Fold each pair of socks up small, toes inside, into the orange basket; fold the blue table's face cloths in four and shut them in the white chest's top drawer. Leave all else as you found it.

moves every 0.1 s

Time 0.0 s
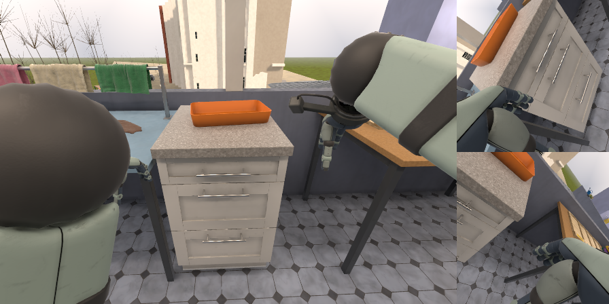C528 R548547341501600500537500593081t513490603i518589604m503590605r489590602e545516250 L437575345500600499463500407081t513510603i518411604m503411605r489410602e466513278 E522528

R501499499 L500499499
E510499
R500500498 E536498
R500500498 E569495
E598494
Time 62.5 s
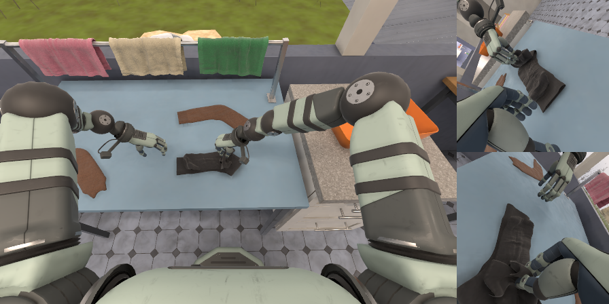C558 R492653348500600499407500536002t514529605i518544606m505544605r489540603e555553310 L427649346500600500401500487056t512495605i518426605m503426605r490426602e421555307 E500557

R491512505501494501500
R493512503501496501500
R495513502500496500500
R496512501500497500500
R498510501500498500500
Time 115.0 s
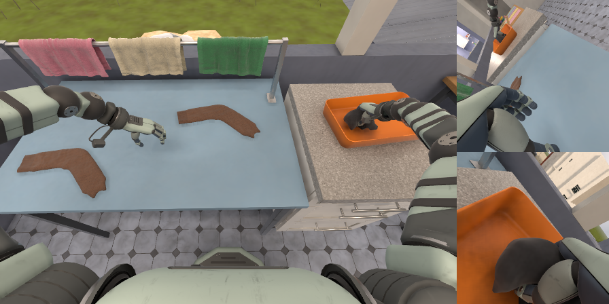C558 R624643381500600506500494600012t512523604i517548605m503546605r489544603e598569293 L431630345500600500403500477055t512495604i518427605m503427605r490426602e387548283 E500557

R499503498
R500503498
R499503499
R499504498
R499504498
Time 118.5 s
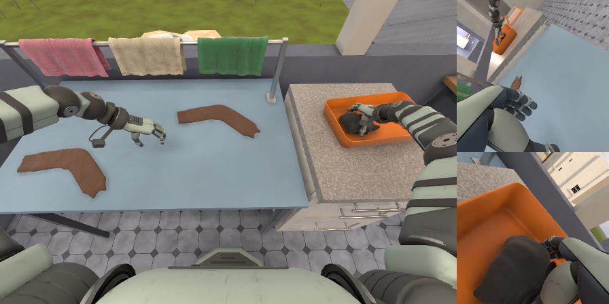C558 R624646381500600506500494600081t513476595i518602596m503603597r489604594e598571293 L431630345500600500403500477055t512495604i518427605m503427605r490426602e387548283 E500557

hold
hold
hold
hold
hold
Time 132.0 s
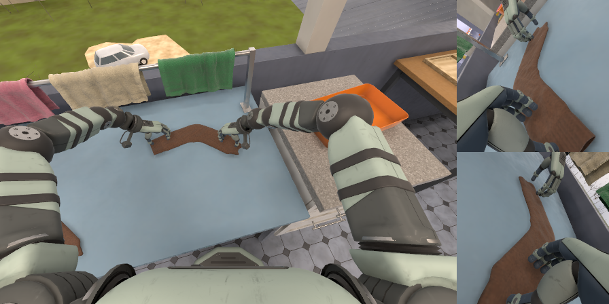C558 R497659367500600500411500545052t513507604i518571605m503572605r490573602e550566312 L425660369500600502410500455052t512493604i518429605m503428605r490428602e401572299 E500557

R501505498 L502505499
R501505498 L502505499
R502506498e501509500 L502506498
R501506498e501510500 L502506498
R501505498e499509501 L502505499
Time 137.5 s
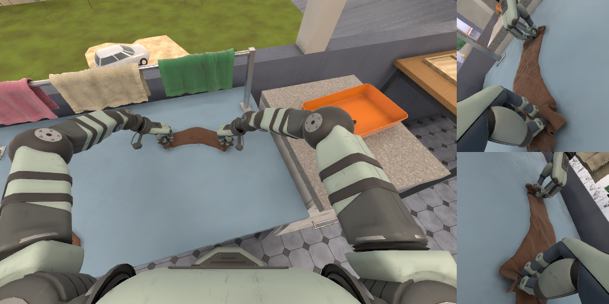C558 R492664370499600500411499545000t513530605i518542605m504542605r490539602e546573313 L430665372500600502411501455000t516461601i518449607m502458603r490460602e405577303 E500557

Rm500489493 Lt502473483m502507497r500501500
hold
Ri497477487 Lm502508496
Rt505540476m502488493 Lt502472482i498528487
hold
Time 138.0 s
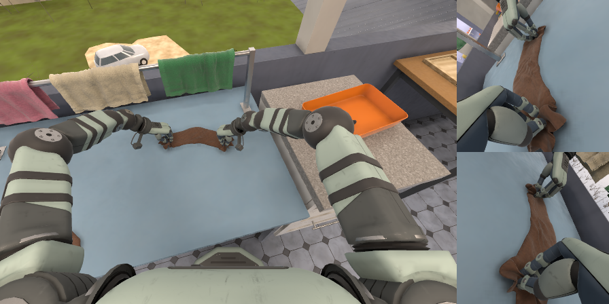C558 R492664370499600500411499545000t513530605i518542605m503542605r490538602e546573313 L430665372500600502411501455000t516461602i518449607m502459603r490461602e405577303 E500557

R501497498 L501498498
R501488498 L502490498m502508496r500501500
R501479498 L502482498i497529486
R501474496 L503477497
R502473493500501500500 L504475495500501500500t501473482
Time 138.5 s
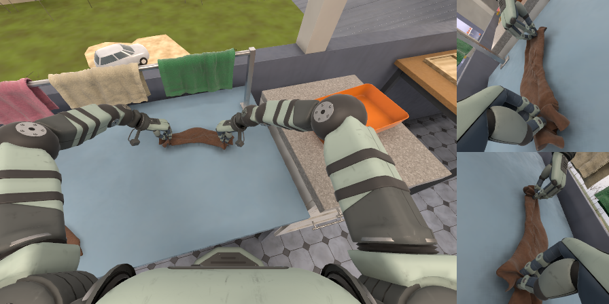C558 R492656368500600500411500545000t513530605i518542605m503542605r490538602e548566312 L431657371499600502411500455000t518460601i519449607m505460604r490462602e403572301 E500557

R503474491500503500500 L505475495500502500500
R507475488500506500500 L508474494499504500500
R513476482500508499500 L512475492499506500500
R518478477500508499500 L518475490499507500500
R522479473500508500500 L522476488499507500500
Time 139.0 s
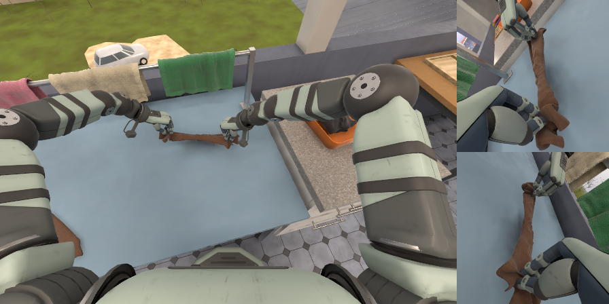C558 R498643359501600500417500555000t513530605i518542605m503542605r490538602e555549309 L438644367500600501407500464000t518460601i519449607m505460604r490462602e402561299 E500557

R523483471500508500500 L524480486499508501500
R522486472499508500500 L524484486499508500500
R520489473499507500500e521484489 L523487486499507500500
R519491474500506500500 L523489486499506500500
R519492474500505500500 L523491486500505500500
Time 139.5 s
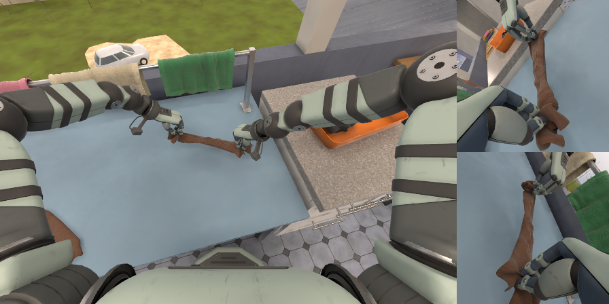C558 R509637345500600500425500566000t512530605i518542605m503541605r490538602e566538302 L449637360500600499403499476000t518460601i519449607m505460604r490462602e404554299 E500557

R520493475500505500500 L523492485500505500500e502496500
R519494476500504500500 L522493485500505500500
R517496476500504500500t506540476 L521495485500505500500
R515497478499504499500 L519497487500504500500
R513498481499503499500 L517498488500503500500
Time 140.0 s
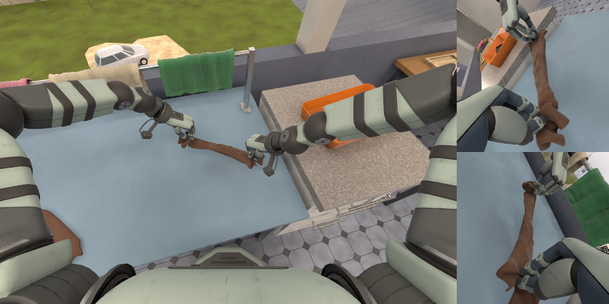C558 R517634333501600499430501572000t512530605i518542605m503541605r490538602e574532296 L460635353499600500401499484000t518460601i519448607m505460604r490462602e405551299 E500557

R510499487500502500500 L512498491500503500500
hold
L501500499
hold
hold
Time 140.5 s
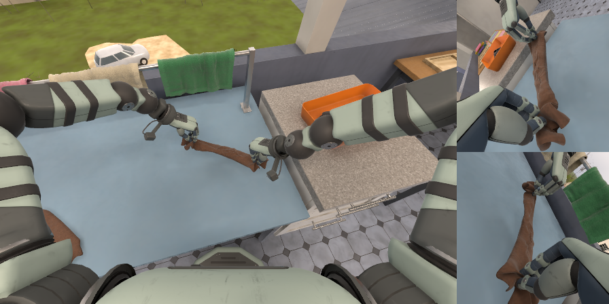C558 R519635331500600500431501572000t512530605i518542605m503541605r490538602e577531294 L462635352499600499401499486000t518460601i519448607m505460604r490462602e406550299 E500557

hold
R500499498
R500500498
hold
hold
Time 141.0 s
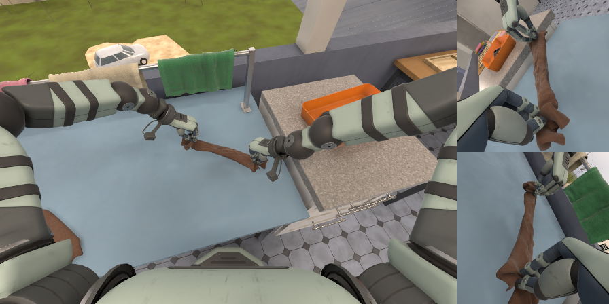C558 R519635331500600500431501572000t512530605i518542605m503541605r490538602e577531295 L462635352499600500401499486000t518460601i519448607m505460604r490462602e406550299 E500557

hold
hold
B499504501
R500499499 B497510503
L499499498 B494518505
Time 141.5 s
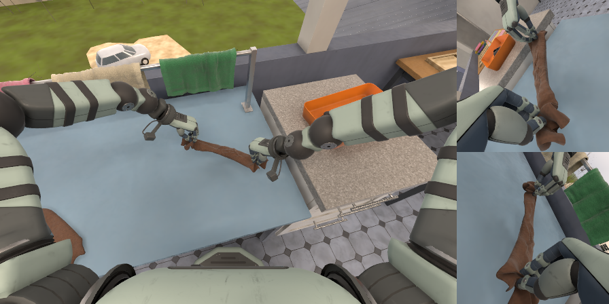C558 R519635331500600499431500572000t512530605i518542605m503541605r490538602e576531294 L462635352499600499401499486000t518460601i519448607m505460604r490462602e405550299 E500557

B491525507
B489532508
B487538510
B485544512
B483549514
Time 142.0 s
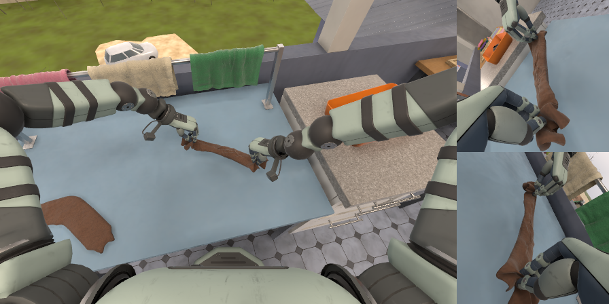C558 R519635331500600500431500572000t512530605i518542605m503541605r490538602e579531295 L462635352499600499401499486000t518460601i519448607m505460604r490462602e408550300 E500557

B481554515
B480558516
B478562516
B477565517
B476567518
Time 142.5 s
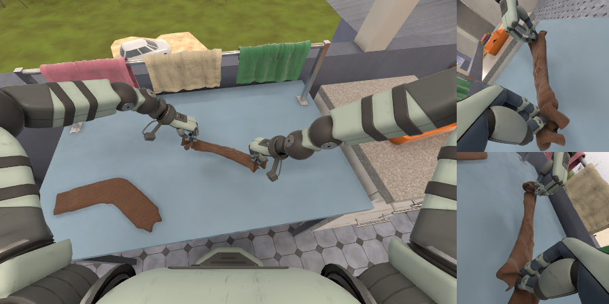C558 R519635331500600500431501572000t513530605i518542605m503541605r490538602e580531295 L462635352499600499401499486000t518460601i519448607m505460604r490462602e409550301 E500557

B477567519
B476568519
B476568518
B477566518
B478564518
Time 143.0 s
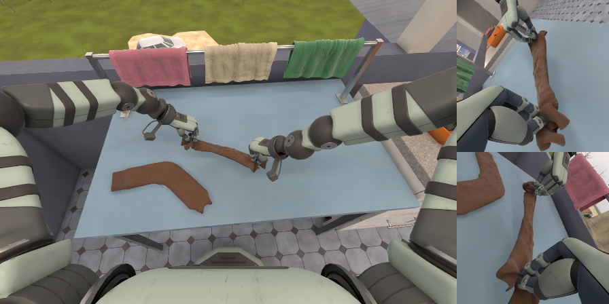C558 R519635331501600500431501572000t513530605i518542605m503541605r490538602e581531295 L463635352500600500401500486000t518460601i519449607m505460604r490462602e410550301 E500557

B478562517
B480558515
B482553514
B483548513
B485543512
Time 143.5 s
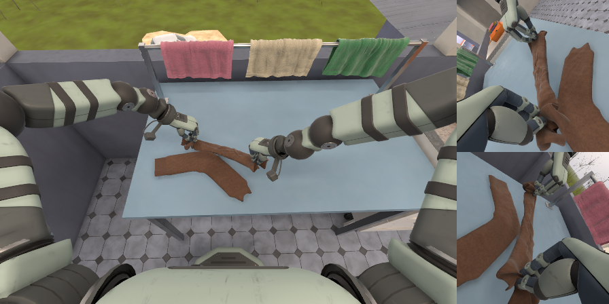C558 R520635331501600500431501572000t513530605i518542605m503541605r490538602e580531295 L463635352500600499401500486000t518460601i519449607m505460604r490462602e409550301 E500557

Rm502489494 B487536510
B490530508
B492524506
B495517504
B497509503
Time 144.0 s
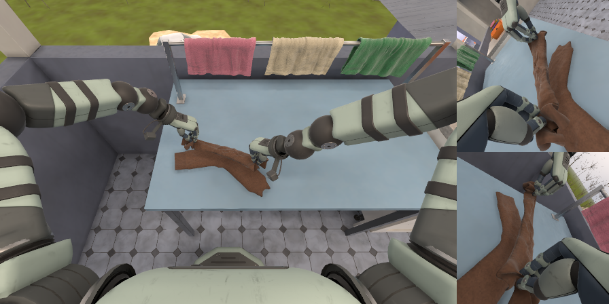C558 R520635331501600500431501572000t513530605i518542605m503541605r490538602e578531295 L463635352500600500401500486000t518460601i519449607m505460604r490462602e407550300 E500557

hold
hold
hold
hold
hold
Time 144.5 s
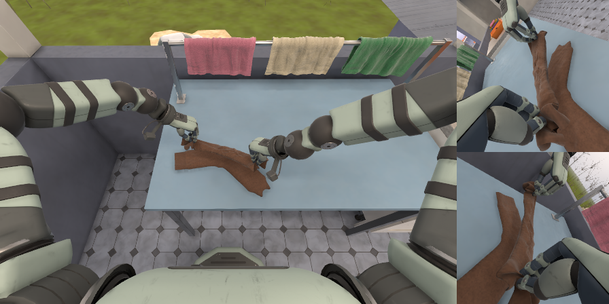C558 R519635331500600500431501572000t513530605i518542605m503541605r490538602e576531294 L462635352499600499401499486000t518460601i519449607m505460604r490462602e405550299 E500557

hold
hold
R502502504 L502501504
R503504508 L503504508
R503506511 L503506511
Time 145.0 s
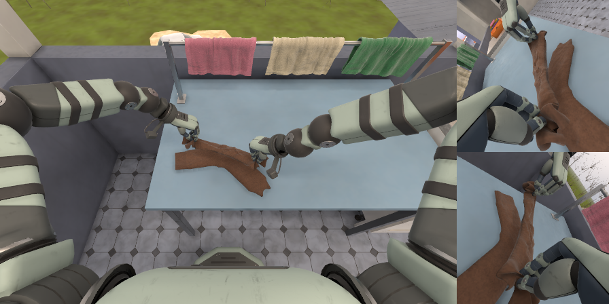C558 R520636333500600499431501572000t513530605i518542605m503541605r490538602e576532295 L463636355499600499401499486000t518460601i519449607m505460604r490462602e407551301 E500557

R503507511 L502506512500499500500
R502507511 L502507512
R502508510 L502508510
R502510509501499500500 L502510509501499500500
R502511507 L501511508
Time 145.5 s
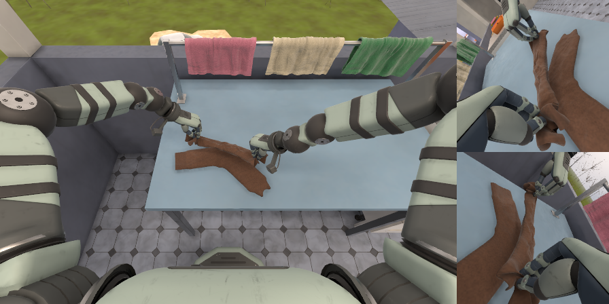C558 R521641339500600500430500572000t513530605i518542605m503541605r490538602e576537298 L464641361499600500401499484000t518460601i519449607m505460604r490462602e412556304 E500557

R502511505 L501512506
R501513503 L500513504500499499500
R500514500 L500514501
R499516498 L500515499
R499517497 L499516497
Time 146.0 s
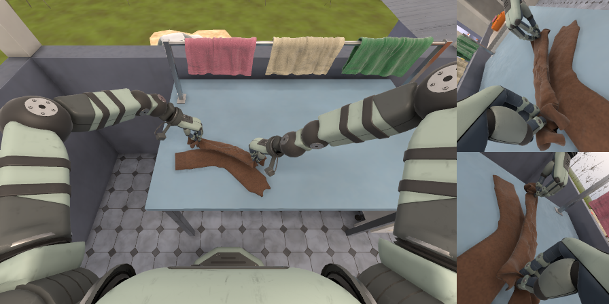C558 R521649340500600500430500572000t513530605i518542605m503541605r490538602e575543302 L464649362500600500401500483000t518460601i519449607m505460604r490462602e414561306 E500557

R499516496 L499517496
R499514494 L499516494
R498513491 L498514492
R496511488 L496512489
R495510486 L495510486
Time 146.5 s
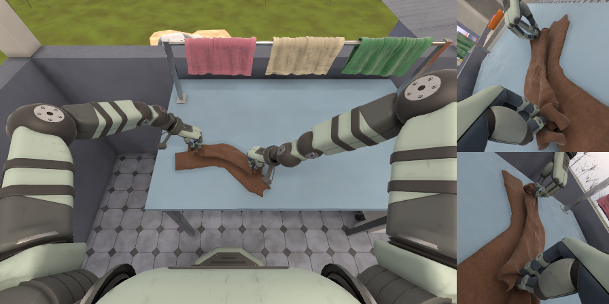C558 R520656337500600500430500572000t513530605i518542605m503541605r490538602e574549304 L463657359500600500401500483000t518460601i519449607m505460604r490462602e413566306 E500557

R495509486 L495508485
R495508486 L495508486
R496507487 L495507487
R496506487 L495506487
R496505488 L496505488
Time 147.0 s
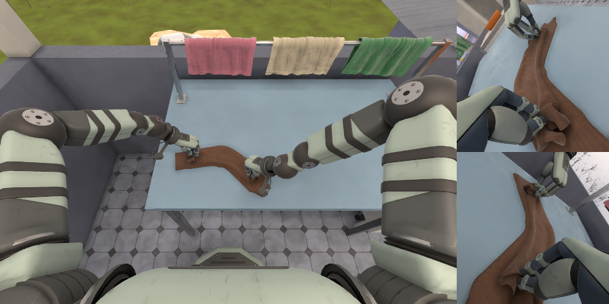C558 R517660330500600500430500572000t513530605i518542605m503541605r490538602e572552306 L460661352500600500401500483000t518460601i519449607m505460604r490462602e409566304 E500557

R496504489 L497505488
R497504490 L497504489e494504497
R497503491 L497503491e494505497
R498502494 L498501494
hold
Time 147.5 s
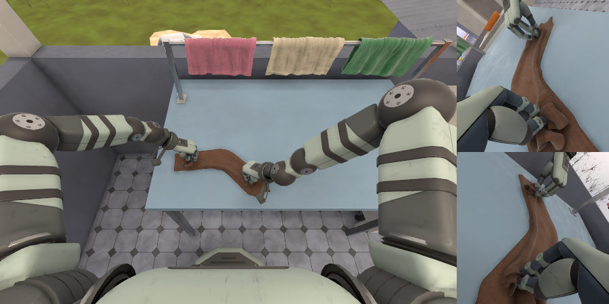C558 R516662326500600500430500572000t513530605i518542605m503541605r490538602e571554307 L459663348501600500401501483000t518460601i519448607m505460604r490462602e405567302 E500557

hold
hold
hold
hold
L501500499
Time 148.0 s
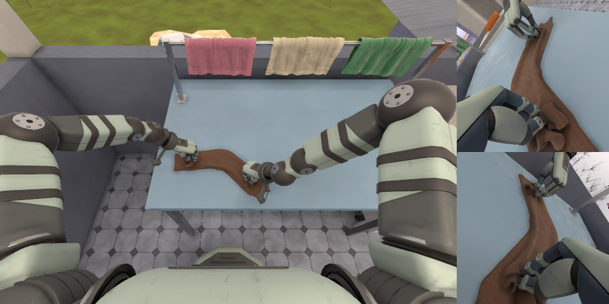C558 R516662326500600500430500572000t513530605i518542605m503541605r490538602e571554307 L459663348500600500401500483000t518460601i519448607m505460604r490462602e405567302 E500557

hold
hold
L500500499
hold
Rt506540477 Lt500474483
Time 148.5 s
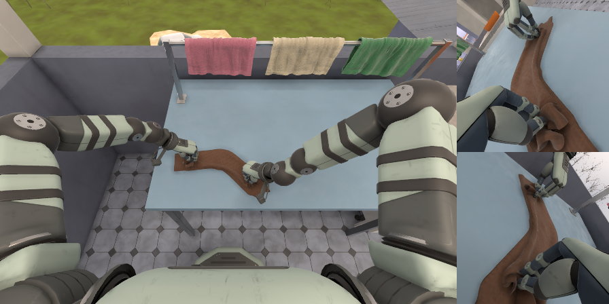C558 R516662326500600500430500572000t513530605i518542605m503541605r490538602e571554307 L459663348500600500401500483000t518460601i519448607m505460604r490462602e405568303 E500557

Rt503527488i499489495m501499498r499508502 Lt498485492i498519492m499499499r499492502
Rt500498499i500512501m500513501r498521502 Lt496511502i499498498m499482502r498480502
Rt500478500i500530501m500529501r498532500 Lt494531503i498485498m499471502r499473501
Rt500472499i499528500m501526500r501524499 Lt494535503i497481498m499474501r500476499
Ri499521498m501516499r502512498 Lt497527501i498483499m499484500r501486498
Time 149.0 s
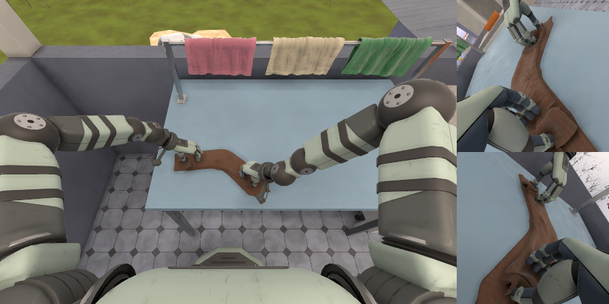C558 R516662326500600500430500572045t513511605i518569606m503568606r489569603e571554307 L459663348500600500401500483041t513488605i518434605m504433605r489434603e405568302 E500557

Rt500490499i499508498m501508499r502507499 Lt499510500i499492500r501493498
Rm500504500 Li500498500
Lt501499500
hold
R501499499 Lt500499500
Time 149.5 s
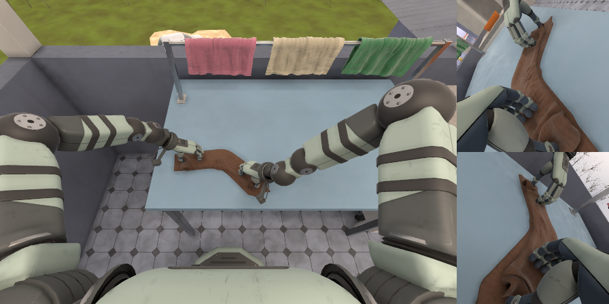C558 R516662326500600500430500572056t513505604i518574605m503573605r490574602e571554307 L459663348500600500401500483051t513493604i518429605m503429605r489429602e405568302 E500557

R502499498 L499499499
R502499497 L498499499
R503500497i500499500 L497499499
R503500496 L497499499
R503500496e505502499 L497500498
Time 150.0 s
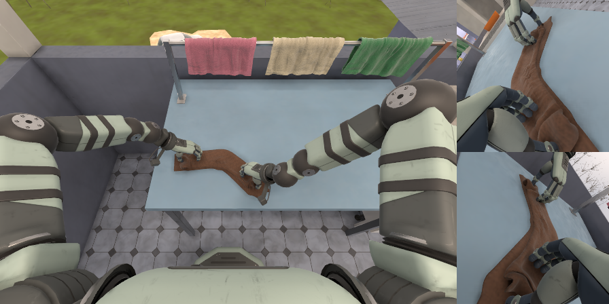C558 R517662325500600500430500572055t513505604i518573605m503573605r490574602e572554307 L457663348500600500401500483050t512492604i518429605m503429605r489429602e405567302 E500557

R503500497e505502499 L497500498
R503500497e504502499 L497499498
R503499496 L497499499
R503499496 L497499499
R503499497 L497499498
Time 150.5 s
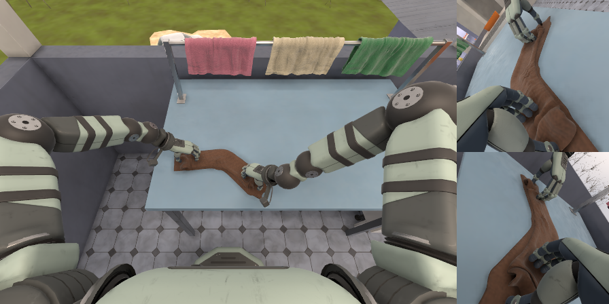C558 R518662324500600500430500572055t513505604i518573605m503573605r490574602e574555306 L456663348500600500401500483050t512492604i518429605m503429605r489429602e404567302 E500557

R503500497 L497499498
R503500496 L497500498
R503500496 L497500499
R503499497 L497499499
R503499497 L497499498
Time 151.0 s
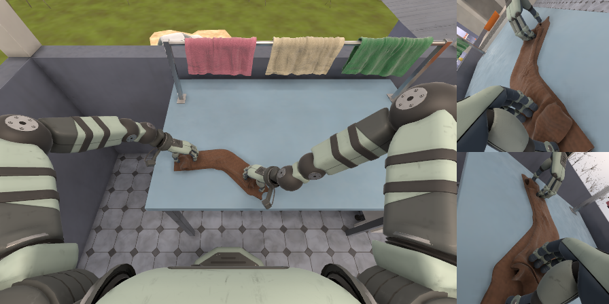C558 R520662323500600500430500572055t513505604i518573605m503573605r490574602e576555305 L454663348500600500401500483050t512492604i518429605m503429605r489429602e403567301 E500557

R503500497 L497499498
R503500496 L497500499
R502500496 L498500499
hold
R501501498 L499501499
